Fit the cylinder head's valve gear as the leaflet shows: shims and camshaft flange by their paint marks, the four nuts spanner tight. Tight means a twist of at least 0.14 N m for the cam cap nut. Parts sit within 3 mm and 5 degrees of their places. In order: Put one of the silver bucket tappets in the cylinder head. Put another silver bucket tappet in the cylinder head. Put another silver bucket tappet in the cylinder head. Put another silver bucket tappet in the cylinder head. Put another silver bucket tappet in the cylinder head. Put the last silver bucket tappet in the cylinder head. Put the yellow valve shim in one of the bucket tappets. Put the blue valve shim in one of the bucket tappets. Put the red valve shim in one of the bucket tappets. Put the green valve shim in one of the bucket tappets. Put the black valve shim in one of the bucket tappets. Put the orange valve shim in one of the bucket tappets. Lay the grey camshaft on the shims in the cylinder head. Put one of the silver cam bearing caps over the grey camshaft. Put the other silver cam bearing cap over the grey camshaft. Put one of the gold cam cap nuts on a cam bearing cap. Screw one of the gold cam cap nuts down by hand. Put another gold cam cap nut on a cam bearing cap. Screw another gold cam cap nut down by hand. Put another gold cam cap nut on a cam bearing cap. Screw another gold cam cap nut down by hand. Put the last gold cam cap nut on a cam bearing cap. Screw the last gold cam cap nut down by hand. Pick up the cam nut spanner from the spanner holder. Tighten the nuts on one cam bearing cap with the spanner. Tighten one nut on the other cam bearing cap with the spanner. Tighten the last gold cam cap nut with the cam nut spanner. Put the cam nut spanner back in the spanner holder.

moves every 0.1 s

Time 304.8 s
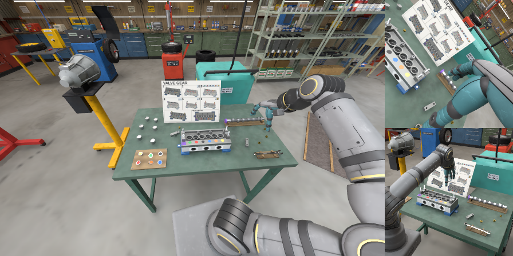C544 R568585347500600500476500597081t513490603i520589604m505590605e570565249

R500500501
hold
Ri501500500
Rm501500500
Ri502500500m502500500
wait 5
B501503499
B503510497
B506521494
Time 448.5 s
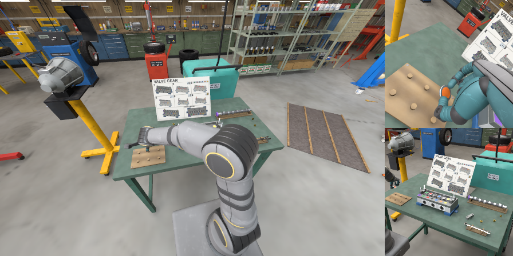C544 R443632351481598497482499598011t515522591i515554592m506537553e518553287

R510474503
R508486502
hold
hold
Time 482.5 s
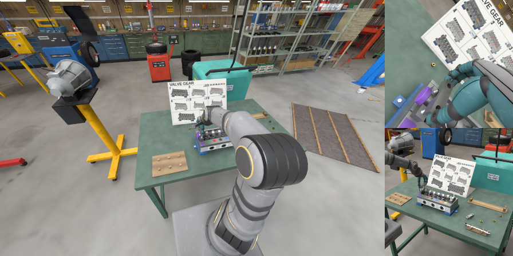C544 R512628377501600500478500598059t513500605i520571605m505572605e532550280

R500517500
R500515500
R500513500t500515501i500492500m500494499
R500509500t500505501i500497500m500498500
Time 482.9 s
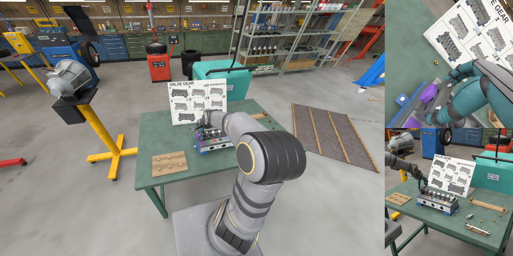C544 R512632377501600500478500598059t513500605i520571606m505572605e533551283

Rt500499500i500501500m500501500
R500502500t500499500m500501500
Rt500498500i500502500m500502500
Rt500498500i500502500m500502500
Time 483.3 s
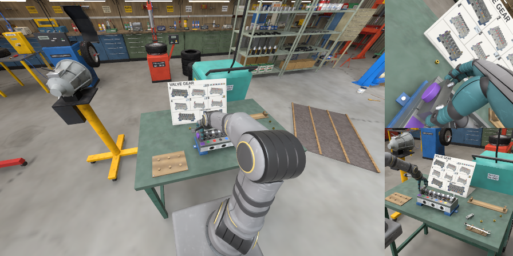C544 R512633377501600500478500598064t512498605i520573606m505574605e534551283

Rt500495499i500507500m500507500
Ri500509500m500509500
Rt500498500
Rt500501501
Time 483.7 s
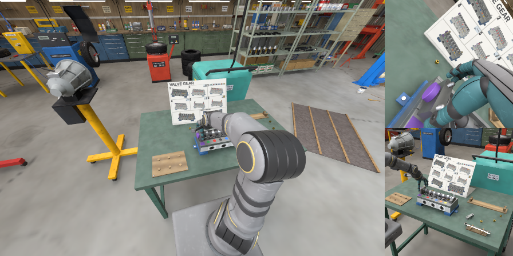C544 R512633376501600500478500598077t512493604i520583606m505583606e534551283

hold
hold
R502490501i500501500m500501500
R507480502
R521469505500502500500
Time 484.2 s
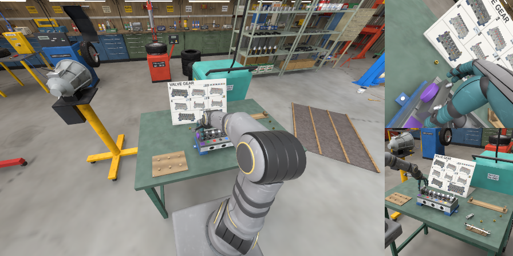C544 R512632376501600500478500598076t512495605i520584605m505584605e533551282

R537466507500504500500t500499500
R553468511500506500500
R563473512499507500500
R569481514499507500500
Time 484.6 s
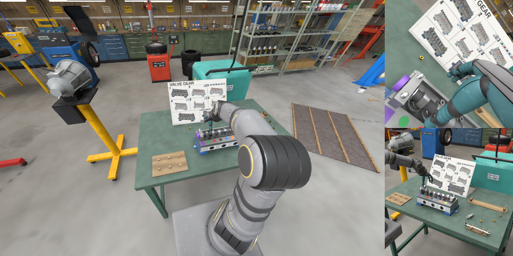C544 R525621379501600500483500599078t512494605i520584605m505584605e534550280

R572487514500507500500
R573494514500507500500
R573499514500507500500
R573505514500507500500e532510517
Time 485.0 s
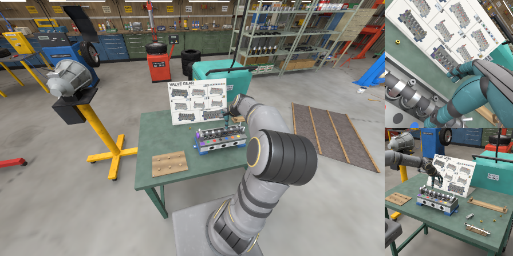C544 R544618383500600500489500599078t512494605i520584605m505584605e539551283

R573510514500507500500
R572516514501507500500
R571521513501507500500
R569527513500507500500
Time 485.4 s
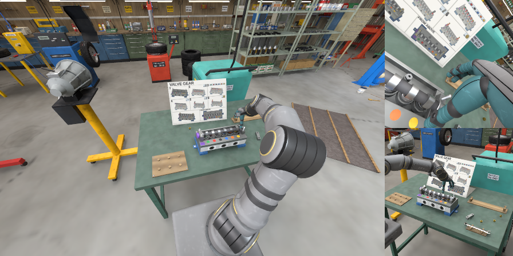C544 R566621387500600500497500600078t512494605i520584605m505584605e550556289

R567530513500507500500
R566534513500507499500
R564537512501507499500
R561537511501507499500
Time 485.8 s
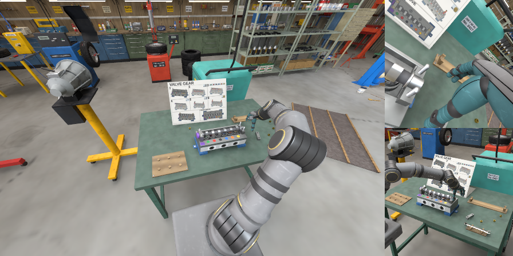C544 R589632391500600499505501600078t512494605i520584605m505584605e561564296

R557536511501506500500
R550532510500506500500
R541527508500505500500
R530520506
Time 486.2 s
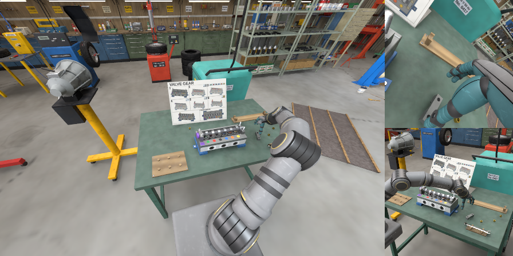C544 R604641394499600500510500599078t512494605i520584605m505584605e569574302

R520514504
R512508502
hold
hold
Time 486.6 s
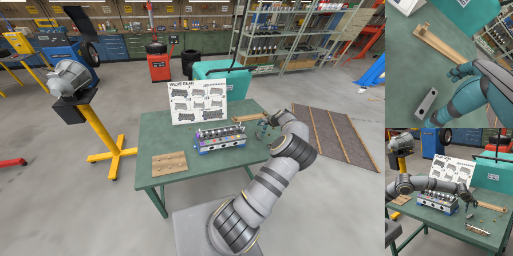C544 R610646395499600500512500599078t512494605i520584605m505584605e572578304

hold
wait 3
R498499501
hold
hold
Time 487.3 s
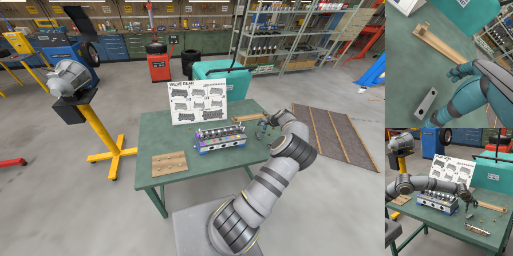C544 R610646395500600500512500599078t512494605i520584605m505584605e572578304

hold
hold
R500508500
R500518499500501500500
R500529499
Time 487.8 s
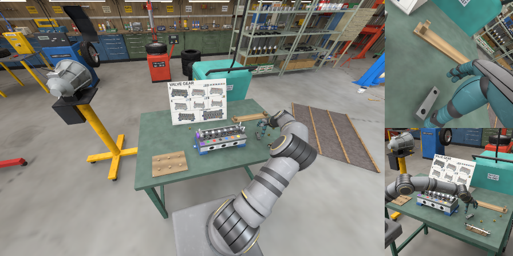C544 R610648395500600500513500599078t512494605i520584605m505584605e572579304

R500533499
R500530500
R500525500t500502500i500498500m500498500
R500516500t500504500i500495500m500496500
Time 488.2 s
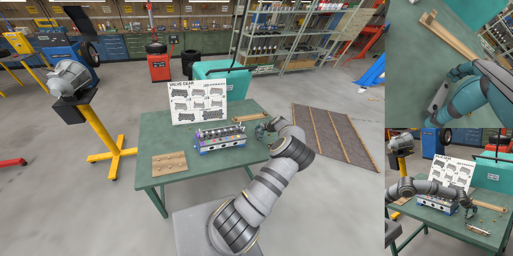C544 R610657395500600500513500599076t512495605i520584606m505584605e574582305

Rt500504500m500496500
Rt500504500i500496500m500495500
Rt500504500i500496500m500495500
Ri500496500m500495500
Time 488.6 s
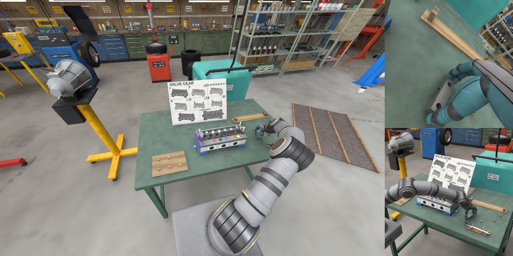C544 R611659395500600500513500599064t513501605i520577606m505577605e574583306

R500500501t500503500i500496500m500495500
Rt500499500i500496500m500495500
Rt500503500i500499500m500499500
Rt500512500i499497500m500496499
R499500500t501521500i499493500m500493499
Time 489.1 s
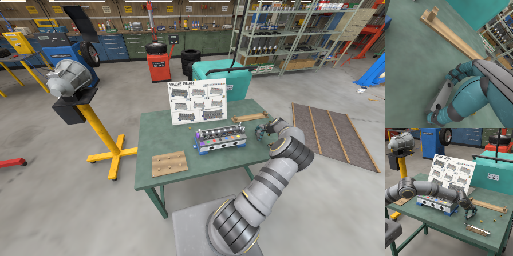C544 R611659395500600500513500599060t513502605i520575605m505575605e574583306

Rt501522499i499491500m500491498
Rt501522499i499489500m500488499
hold
R500500500
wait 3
R500501500
hold
hold
R499490500500499500500
R496479499500498500500
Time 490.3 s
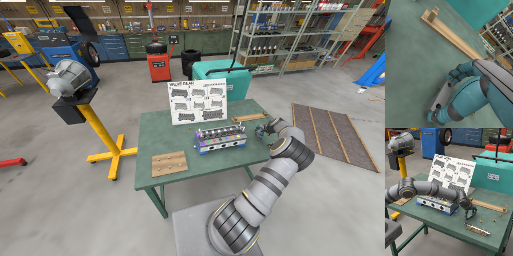C544 R611659395500600500513500599059t513503605i520574605m505574606e574583306

R489462499500495500500
R480449498500492500500
R473441497500489500500
R468437496500488500500
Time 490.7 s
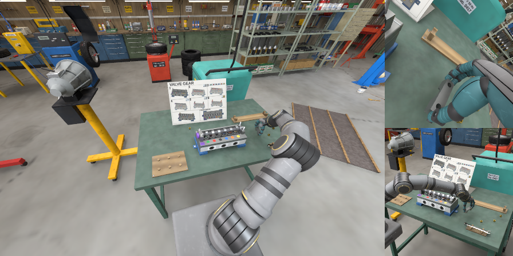C544 R606646395500600500507500600059t513503605i520574605m505574606e571577303

R464437495500487500500
R459440495500486500500
R451451494500485500500
R445463493500485500500
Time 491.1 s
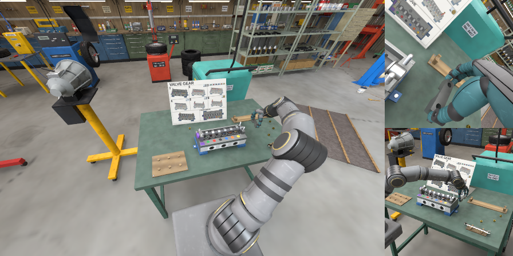C544 R592626393500600500490500600059t513503605i520574605m505574606e566568298

R444478493499486501500
R450489493499488500500e487485487
R462497495
R474502497500495500500
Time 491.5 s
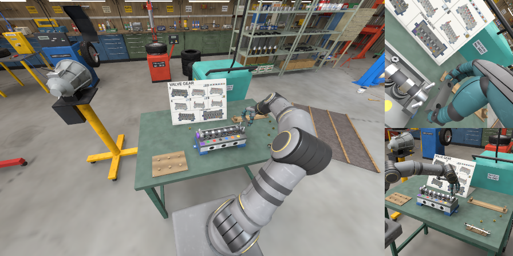C544 R579623391501600500479500598059t513503605i520574605m505574606e561562294

R485503499
R493503500
R498502500500499501500
hold
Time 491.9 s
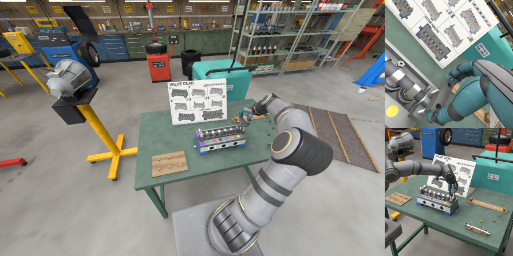C544 R575624391500600500477500597059t513503605i520574605m505574606e560561293

R500500500
hold
Rt500521498i500490500m499489498
hold
R500502500
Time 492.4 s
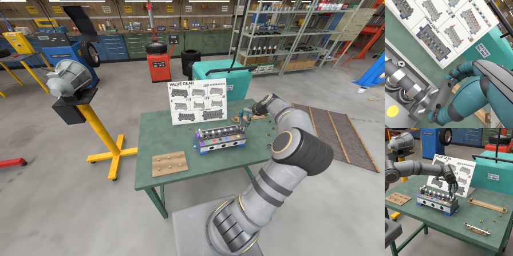C544 R575624391500600500477500597059t512503605i520574606m505574605e560562293

R500507500500500499500
R499512500
R499515501
R499517501
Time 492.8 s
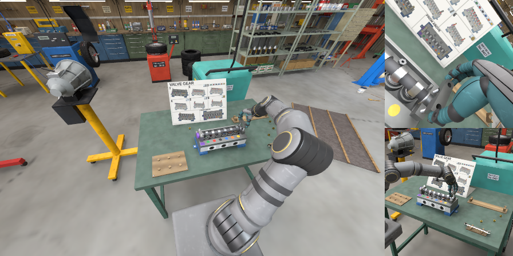C544 R575626391500600500477500597059t512503604i520574606m505574605e561562293

R500517501
R500516500
R500514500
R500510500t500511500i500495500m500495499
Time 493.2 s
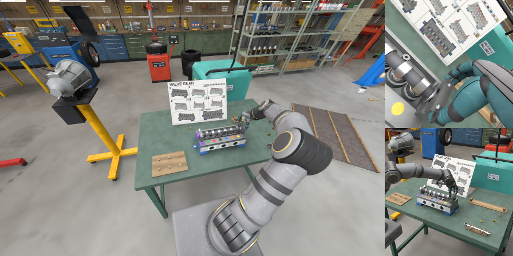C544 R575631391500600500477500597059t512503604i520574606m505574605e562563294

R500506500t501500500i500499500m500499500
Rt500499500i500501500m500501500
Rt500499500i500502500m500502500
Rt500499500i500502500m500502500
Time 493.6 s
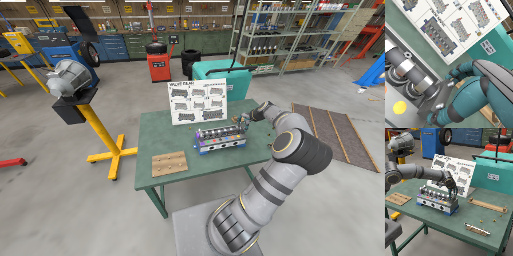C544 R575633391500600500477500597063t512500604i520575605m505575605e562563294

Rt500498500i500503500m500503500
Rt500494500i500507500m500507500
Rt500495500
hold
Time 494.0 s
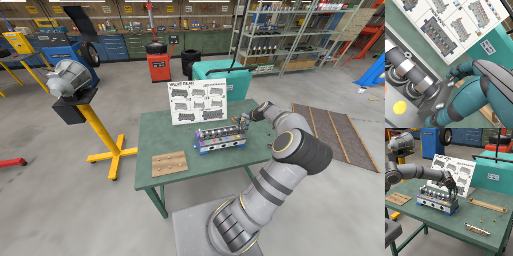C544 R575633391500600500477500597073t512496604i520582606m505581605e562563294

hold
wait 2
R501492501
R503485504
R509485512
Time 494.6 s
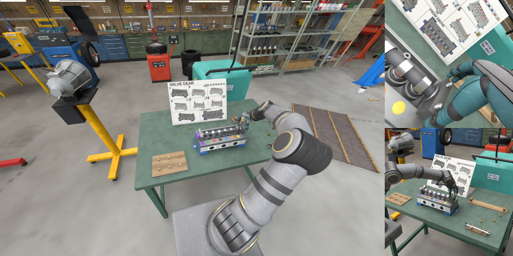C544 R575631391501600500477500597076t512494604i520583605m505583605e562563294

R516492521
R519503525
R518511523
R513512517
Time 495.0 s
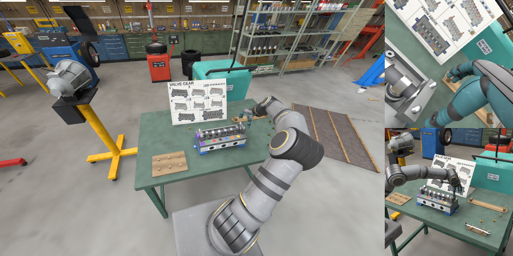C544 R580630396500600500477500597076t512494604i520583605m505583605e564568300

R509510511
hold
R502503503
hold
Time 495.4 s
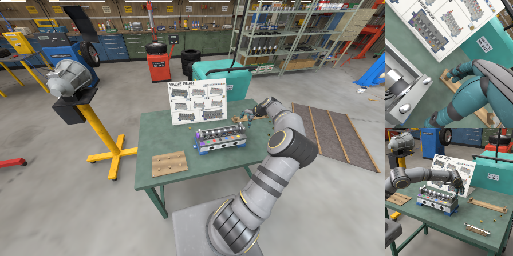C544 R583633400500600500477500597076t512494604i520583605m505583605e566571302

hold
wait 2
Ri499501500m500495500
Rt500498500i496503500m499477494
Rt500496500i494504499m499459476
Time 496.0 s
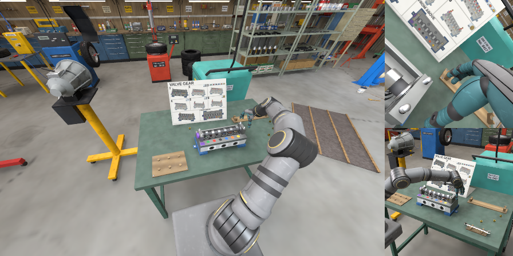C544 R583633400501600500477500597074t512494604i519585605m505574604e566571302

Rt500496499i494504499m500462464
Ri498502499m499479469
Ri498502499m501493481
Rt501499500
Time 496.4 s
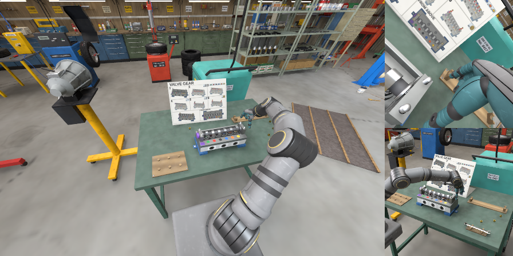C544 R583633400501600500477500597059t512490603i514587605m505537567e566571302

Ri499502499m501500496
Rm500500498
hold
B501494500
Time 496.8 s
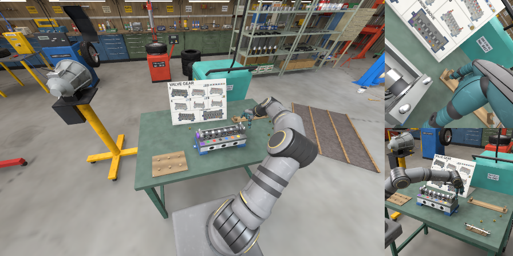C544 R583633400501600500477500597059t513489603i513586605m505536563e566571302

B504483500
B507469499
B509456499
B511446499
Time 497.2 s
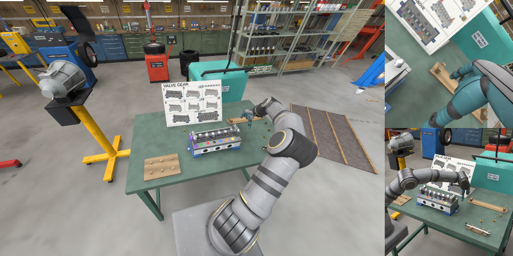C544 R583633400501600500477500597059t513489603i513586605m505536563e567571303

B513439499
B514435498
B515433498
B514434499
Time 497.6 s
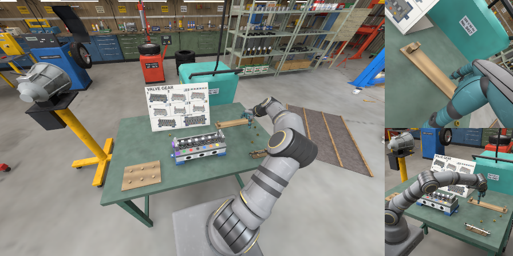C544 R583633400501600500477500597059t513489603i513586605m505536563e563571301

B513437499
B512444499
R499499500 B510454499
B507466499
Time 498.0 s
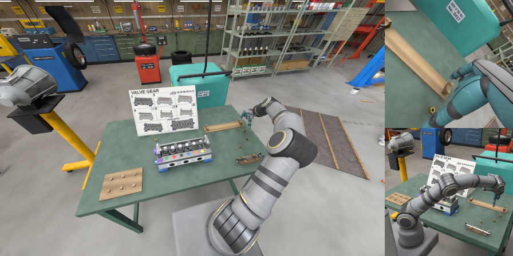C544 R582633400500600500477500597059t513489603i513586605m505536563e564571301

B504479499
hold
hold
hold
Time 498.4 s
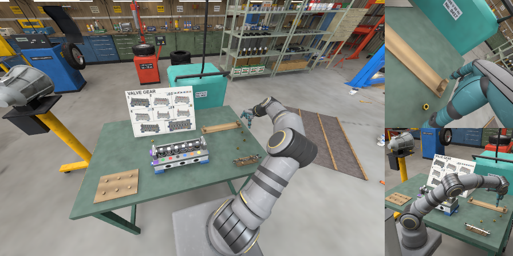C544 R582633400501600500477500597059t513489603i513586605m505536563e566571303

hold
hold
hold
R504504505t500501500i500499500
R509510510500499500500t500506501i500493500
